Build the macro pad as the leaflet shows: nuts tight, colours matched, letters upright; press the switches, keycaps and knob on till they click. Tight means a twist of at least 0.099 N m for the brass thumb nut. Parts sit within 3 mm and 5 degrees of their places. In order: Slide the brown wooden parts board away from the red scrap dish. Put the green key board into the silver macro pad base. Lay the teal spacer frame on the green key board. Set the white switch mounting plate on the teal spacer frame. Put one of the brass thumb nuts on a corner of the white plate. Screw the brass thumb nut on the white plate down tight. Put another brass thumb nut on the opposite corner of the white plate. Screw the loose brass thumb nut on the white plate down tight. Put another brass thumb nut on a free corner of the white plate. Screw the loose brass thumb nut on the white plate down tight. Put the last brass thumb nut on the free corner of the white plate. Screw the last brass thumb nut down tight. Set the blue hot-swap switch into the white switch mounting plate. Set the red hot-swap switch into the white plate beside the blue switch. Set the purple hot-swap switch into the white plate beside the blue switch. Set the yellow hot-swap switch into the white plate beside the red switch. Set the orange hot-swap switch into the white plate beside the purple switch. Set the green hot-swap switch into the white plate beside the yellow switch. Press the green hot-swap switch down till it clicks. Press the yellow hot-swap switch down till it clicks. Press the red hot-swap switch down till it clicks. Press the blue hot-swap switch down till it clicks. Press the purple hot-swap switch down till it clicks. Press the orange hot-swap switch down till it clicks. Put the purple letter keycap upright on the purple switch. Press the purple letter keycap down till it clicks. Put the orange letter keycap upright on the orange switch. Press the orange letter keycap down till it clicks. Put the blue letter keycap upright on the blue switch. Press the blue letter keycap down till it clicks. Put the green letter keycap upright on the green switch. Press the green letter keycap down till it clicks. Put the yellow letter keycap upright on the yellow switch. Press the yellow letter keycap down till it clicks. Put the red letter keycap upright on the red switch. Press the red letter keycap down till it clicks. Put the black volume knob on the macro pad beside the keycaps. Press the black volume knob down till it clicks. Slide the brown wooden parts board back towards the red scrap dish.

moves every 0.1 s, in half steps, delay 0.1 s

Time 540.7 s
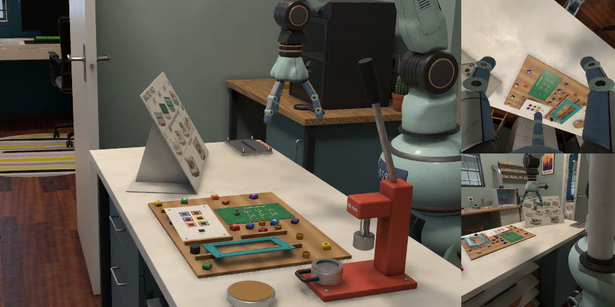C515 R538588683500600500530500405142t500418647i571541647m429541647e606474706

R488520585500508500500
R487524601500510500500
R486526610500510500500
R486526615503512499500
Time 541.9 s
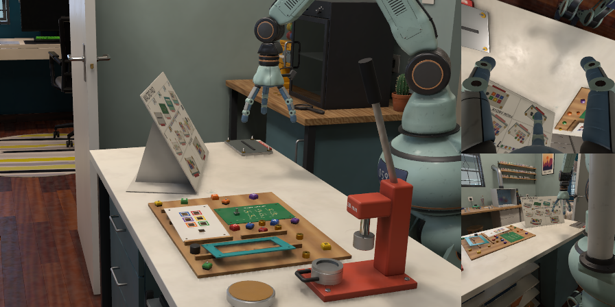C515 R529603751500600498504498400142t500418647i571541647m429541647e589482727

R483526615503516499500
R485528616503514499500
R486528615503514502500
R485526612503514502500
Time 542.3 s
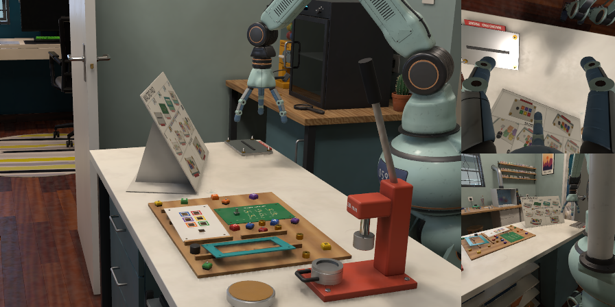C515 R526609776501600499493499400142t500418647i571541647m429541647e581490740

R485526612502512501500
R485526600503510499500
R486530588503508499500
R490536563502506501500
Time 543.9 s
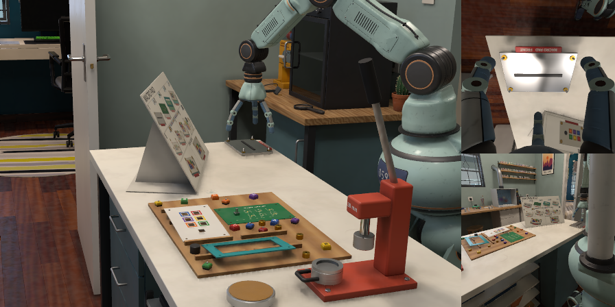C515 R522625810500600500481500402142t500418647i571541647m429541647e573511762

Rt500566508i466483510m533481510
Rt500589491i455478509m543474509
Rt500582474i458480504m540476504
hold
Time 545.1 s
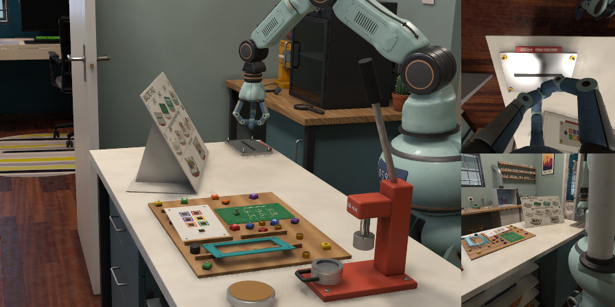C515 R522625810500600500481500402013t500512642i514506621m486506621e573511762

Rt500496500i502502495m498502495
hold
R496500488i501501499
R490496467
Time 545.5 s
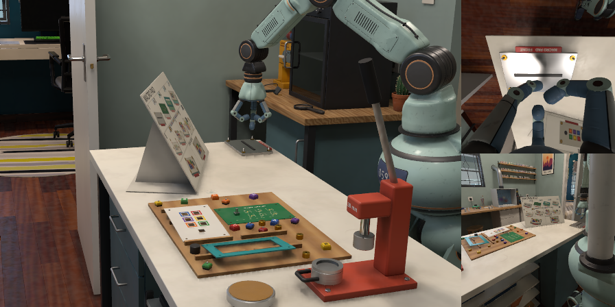C515 R522625810500600500481500402009t500500646i516509609m484509609e573511762

R484494444499506502500
R477496421499516502500
R473498402498532503500
R469498392494550506500
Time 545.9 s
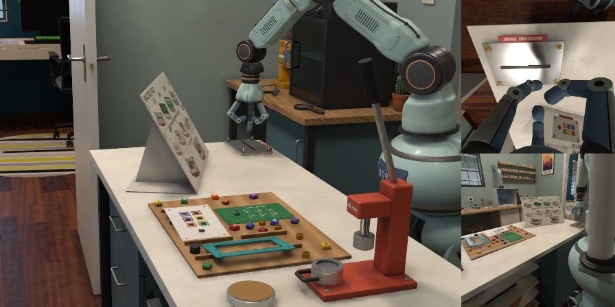C515 R518624799499600500475500403009t500500646i516510608m484509609e571508755

R467498386491566506500
R468500387488576507500
R468500384486586507500
R468498387484590506500
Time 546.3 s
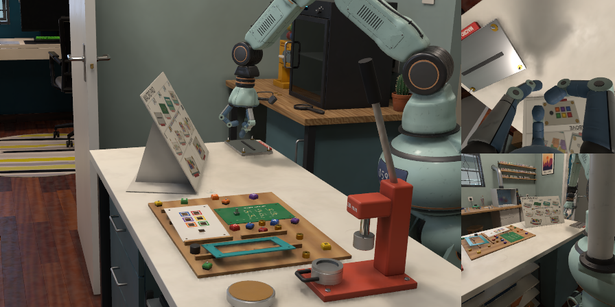C515 R511624774494600496434493425009t500500646i516510608m484509609e570502744

R468498387482596505500
R469498390478598505500
R470500395475596503500
R471500398473596502500
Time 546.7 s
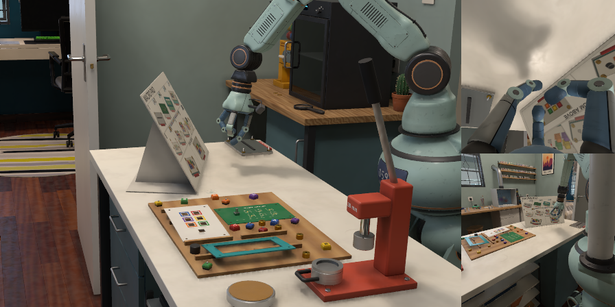C515 R504624750485598491402484487009t500500647i516510608m484509609e569499733

R469500397471598500500
R472498396469598499500
R472498396466596497500
R470500395464594496500
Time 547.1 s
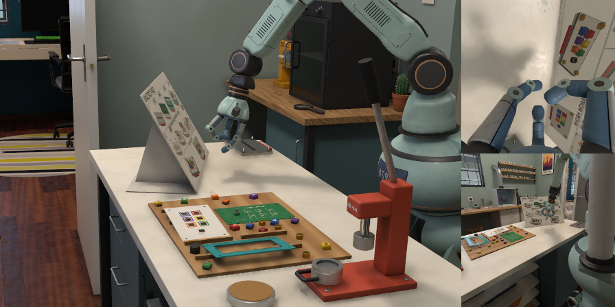C515 R498624727476596485419488557009t500500647i516510608m484509609e569498724

R468500394463592495500
R468498391459590493500
R467498388459588493500
R467500386460584491500
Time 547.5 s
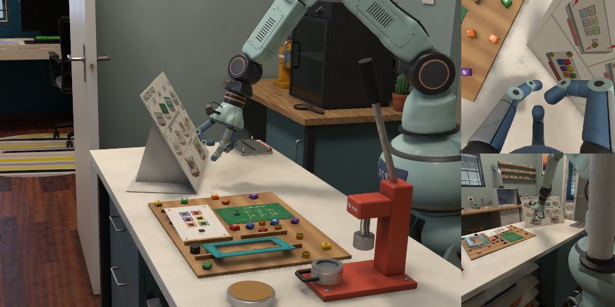C515 R491623704467592479475513596009t500500647i516510608m484509609e568499714

R466500383460576491500
R465498385462566492500
R465498385469556492500
R465498385477540495500
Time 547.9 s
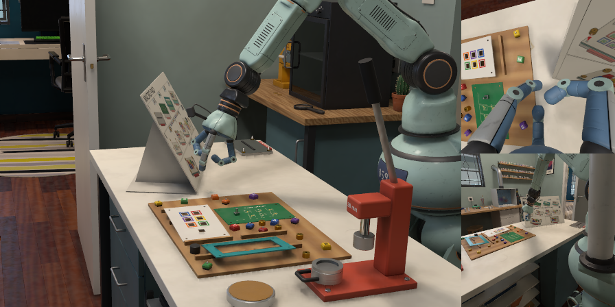C515 R484623679460588474531540586009t500500647i516510608m484509609e566502703

R464496382485526497500
R463498384
R463498384
R463498384
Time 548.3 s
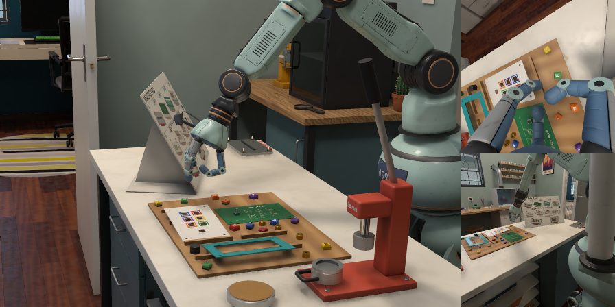C515 R476623653457586473549548573009t500500646i516510608m484509609e563509691

R465498385
R466498383
R468500391
R471506401
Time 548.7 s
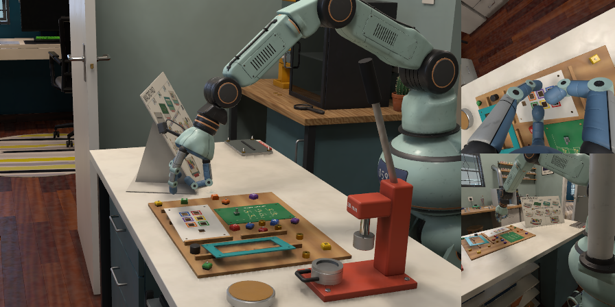C515 R469623628457586473549548573009t500500646i516510608m484509609e561521679

R477518421
R483532446
R490538467
R495536485
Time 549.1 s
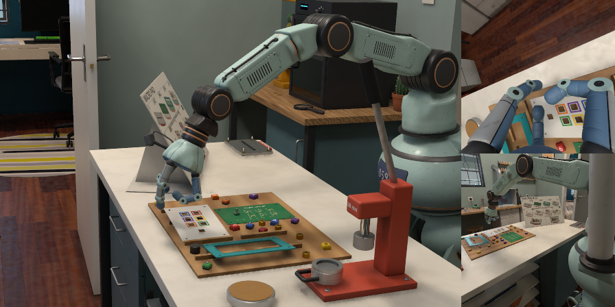C515 R464626611457586473549548573009t500500646i516510608m484509609e559538670

R498526496
hold
hold
hold
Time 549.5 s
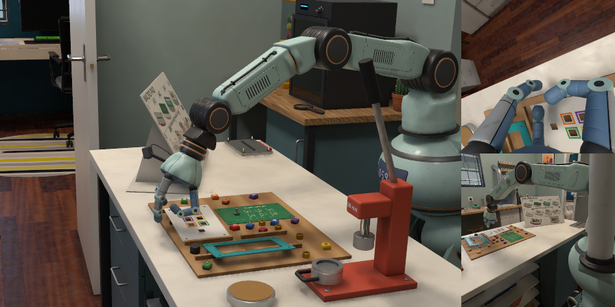C515 R463632609457586472549548573009t500500646i516510608m484509609e558544669

hold
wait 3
R505520503
R511538505
R509542504
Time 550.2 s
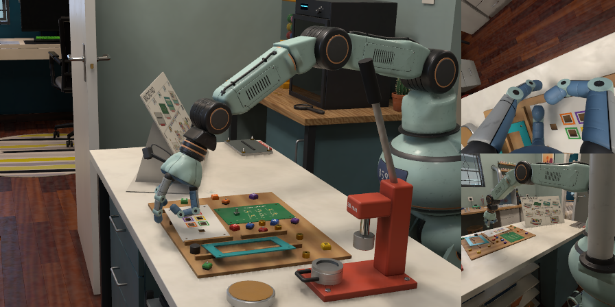C515 R464633609457586472549548573009t500500646i516510608m484509609e558544669

R506532502
R504524500
R506516502
R509508504
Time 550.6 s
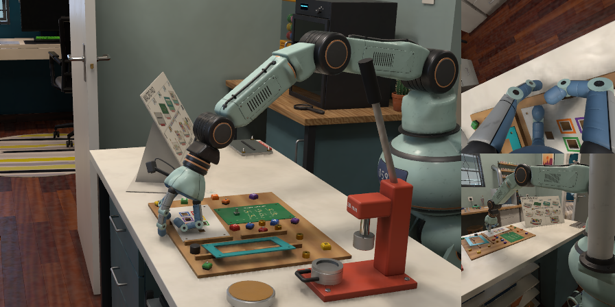C515 R465641609457586472549548573009t500500646i516510608m484509609e558547668

R514506504m499501500
R517506506
R519506507
R525506509m498502502
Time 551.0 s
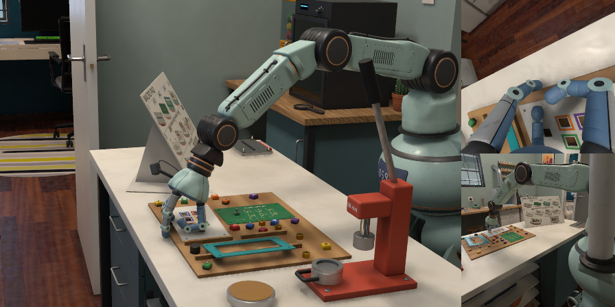C515 R468641610457586472549548572009t500499647i516510608m484508607e558544668

R534506510t500504498
R543508511t500506497m499503503
R546508513m499503503
R545508515t500509496m499504503
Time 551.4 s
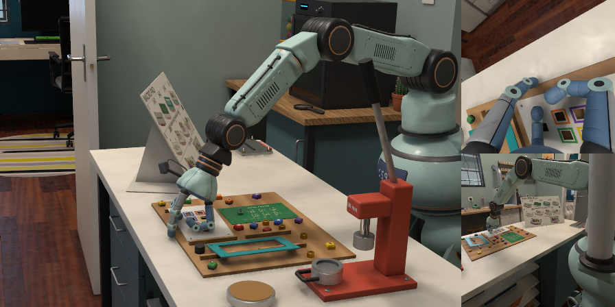C515 R473641612456585472549549572014t500492650i516510608m484508607e560537669

R545508515t500510495
R545508515t500512495m499504503
R545508515t500513494
R543508514t500514493m498504503
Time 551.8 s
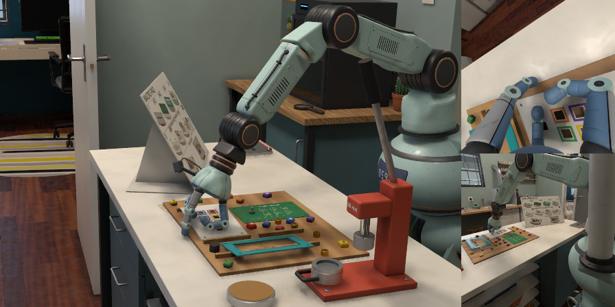C515 R481641615456585472549549572015t500491651i516510608m484509607e562530669

R544510517t500516492
R542510515500498496500t500516491
R544510517t500517491
R543508518t500518490m499503503
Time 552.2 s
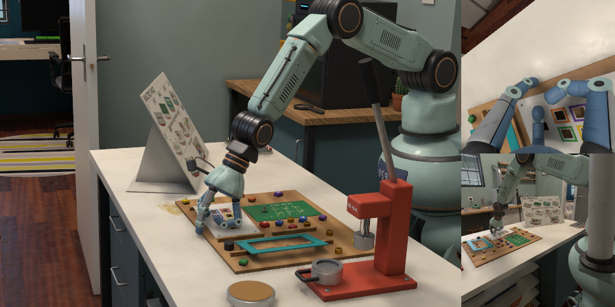C515 R488641617457585471549549572014t500492650i516510608m484510608e564524670

R541508517499498497500t500519489
R527508513501498498500t500520488
R515510507t500520487m499501502
R508512505t500519488m499500501
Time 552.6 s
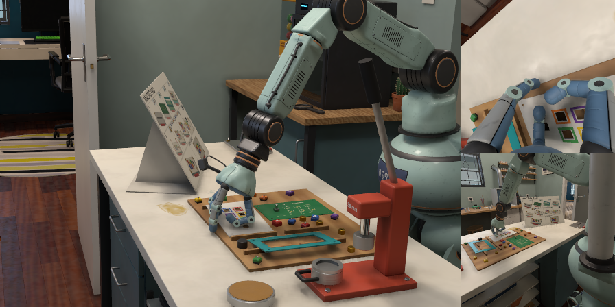C515 R494641619458585470549550572012t500497648i516510608m483512610e566520671

Rm500498499
Rt500518489
R508514505502500497500m501498498
hold
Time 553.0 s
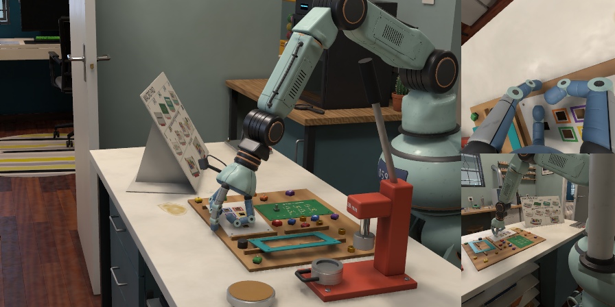C515 R494640619458585470548550572010t500499647i516510608m483511610e566520671

hold
R493510503509498489500
R482508498515496484500
R481514497516496479500
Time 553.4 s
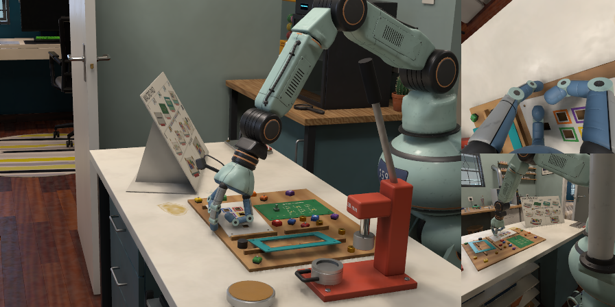C515 R493640618461588472550546574012t500504645i516510608m483510609e566521671

R487518501516496479500
R497522505516496482500t500510493
R505522508515496484500t500507495
R516522513511498486500t500506497
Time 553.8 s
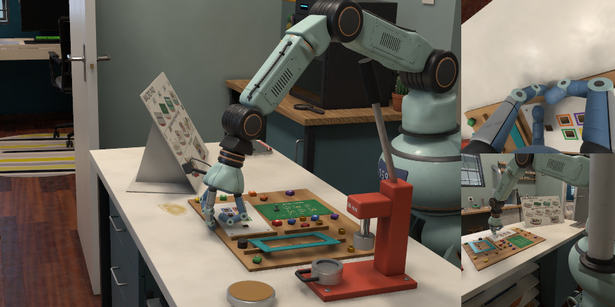C515 R491641617473594481552531579016t500511640i516510608m483510609e564527669

R524522515509498489500t500504498
R531524518508498491500t500504499
R537526517505500492500t500504498
R544526514506500490500t500505497
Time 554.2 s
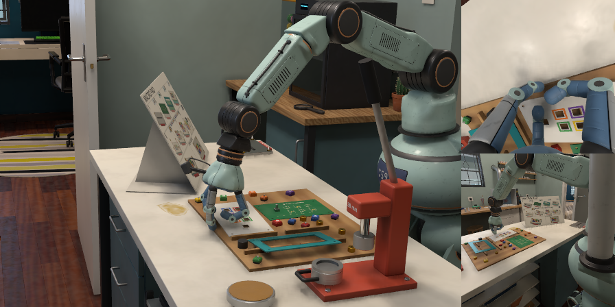C515 R493640619478596485553525581011t500502646i516510608m483510609e563528669

R551530514506500490500
R553530513506500490500
R555530514506498487500
R552530515506498487500
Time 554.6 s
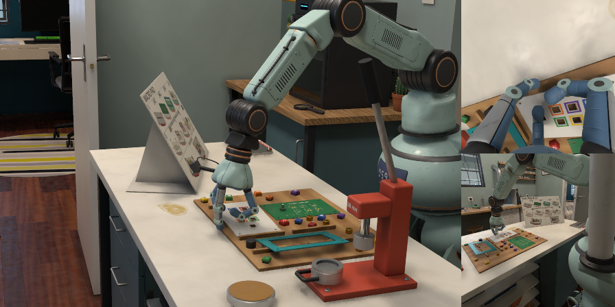C515 R499640621480597487554522581012t500495649i516510608m483510609e565524669

R551530516508500488500
R550530515508500488500
R547530516508498488500t500516492
R541530514508498488500
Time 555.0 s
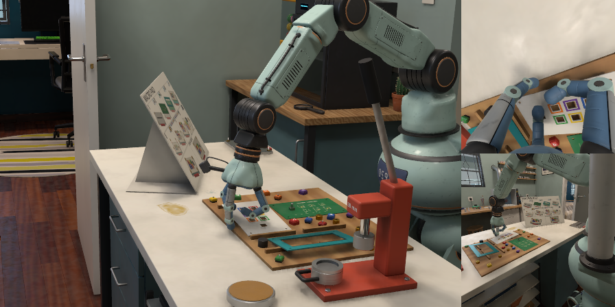C515 R505640623483598488555519581014t500493649i516510608m483510609e567520669

R537530512t500518491
R531530511t500519491
Rt500520490
Rt500521489
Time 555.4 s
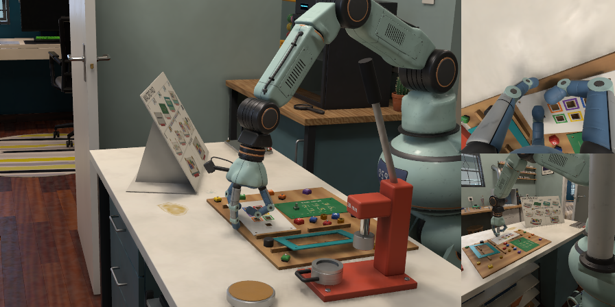C515 R507640624484598489555518582014t500493650i516510608m483510609e568519669

Rt500523488
R513528506t500523487
R503522502t500524486
R501506503t500525485
R503484507
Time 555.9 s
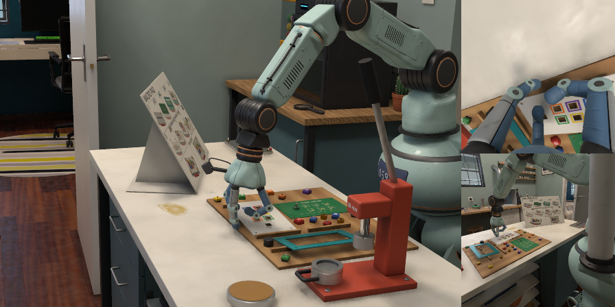C515 R507640623486598490555517582010t500499648i516510608m483510609e567520669

R506454506t500518488
R508434505t500499500
R508458503t500488508
Rt500486510
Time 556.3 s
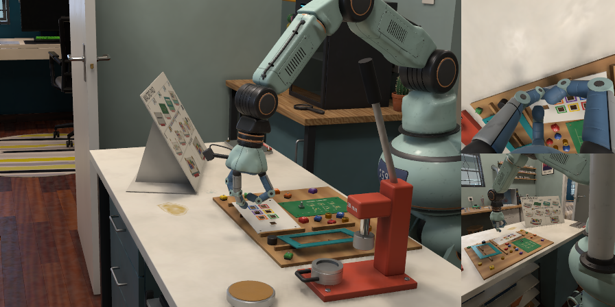C515 R508630624487599491555515582021t500517636i516510608m483510609e570515671

R498500499501500498500t500488507
Rt500491504
R502502501
Rt500497502
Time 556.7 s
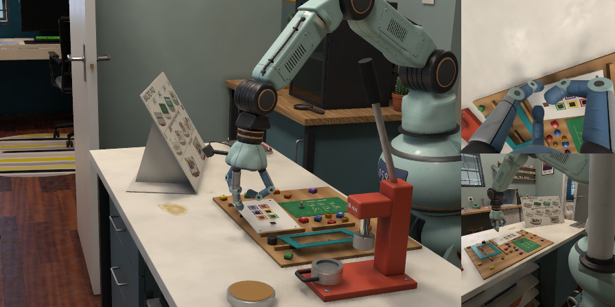C515 R508630624488599491555514582010t500502646i516510608m483510609e570514671

Rt500487505i503502511m497502511
Rt500467509i518510531m483510531
Rt500438505i540523538m460523538
Rt500433497i549528526m452528526
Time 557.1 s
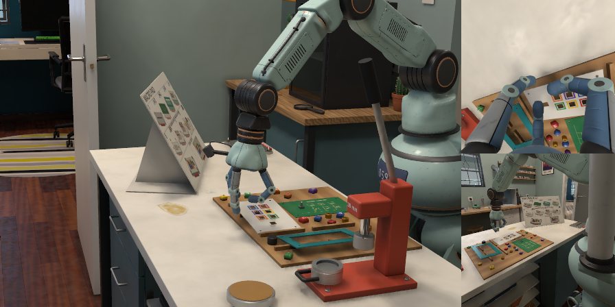C515 R508630624488599491555514582037t500479654i525515630m475515630e570514671

Rt500453492i535520509m465520508
Rm484509499
Rt500491496i507504498m492504498
hold
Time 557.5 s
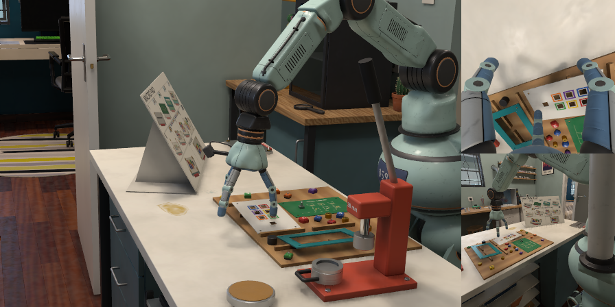C515 R508630624488599491555514582139t500421648i567539648m433539647e570514671

R502500501t500503499i497498499m504498499
R512490510502494501500t500514500i490494500m510494500
R528482523503486499500i490494500m510494500
R547484538506464499500t500510500i491495500m510495500
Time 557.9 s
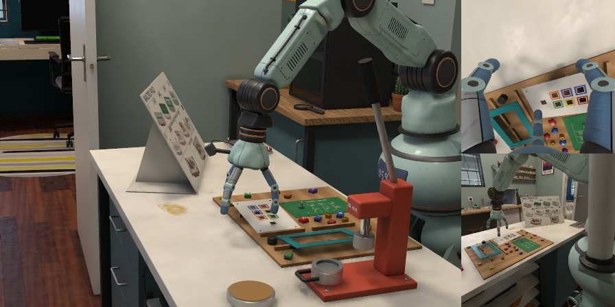C515 R510628626488599492552513584128t500428647i562536647m438536647e571512672

R564490553511442498500t500506500i491495500m510495500
R574494562512422496500t500504500i491495500m510495500
R578496564512410496500t500505500i491495500m509494500
R578496567513404494500t500506500i491495500m510494500
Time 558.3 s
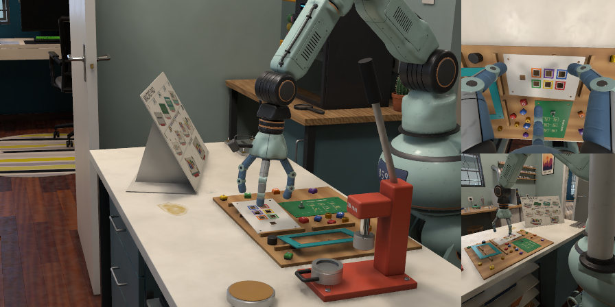C515 R524626637492600494509506599106t500436647i552530647m449530647e576502676

R575494565512404493500t500508500i490494500m510494500
R569496559510414492500t500508500i490494500m510494499
R565500554508426491500t500508500i490494496m510494494
R556508546504444493500t500508500i490494491m510494490
